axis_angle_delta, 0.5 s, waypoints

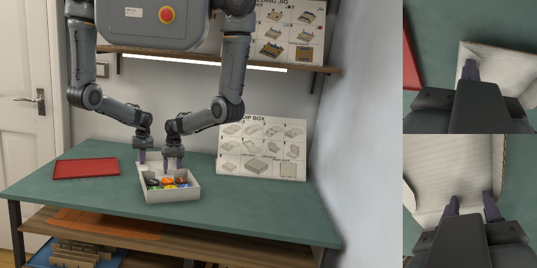R 291 -19 14, 0 0 -100, 43 -91 0, 50. L 338 137 20, 1 0 -100, 43 -90 0, 0. Base. Camera -992 -278 603, 95 10 -30, 13 -99 8

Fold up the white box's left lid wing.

right position: 0.0 -0.1 -0.6; rotation: 0.02 -0.26 0.97 0.5
left position: -0.3 0.7 1.5; rotation: -1.00 0.00 0.09 0.2; gripper: 0.3
